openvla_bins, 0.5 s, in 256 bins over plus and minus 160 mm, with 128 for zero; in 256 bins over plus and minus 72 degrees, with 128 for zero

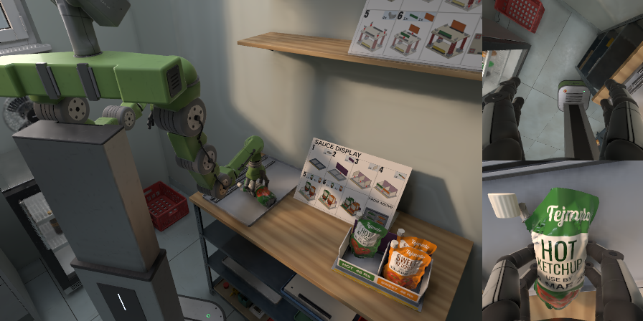R 80 149 1427, 10 86 50, 74 -40 54, 31, tips 18 -27 145, 18 21 145, -18 22 145, -18 -25 145. L -397 -177 1520, 5 84 54, 97 8 -22, 126, tips 18 74 147, 18 -74 147, -18 -74 147, -18 74 147. Base. Camera 931, -5 -84 -54

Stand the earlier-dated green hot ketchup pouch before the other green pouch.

128 128 128 128 128 128 63 128 122 130 128 135 131 128 136 131 128 120 131 128 128 128 128 128 128 255 128 128 128 128 128 128 128 128 128 128 128 128 128 128 128
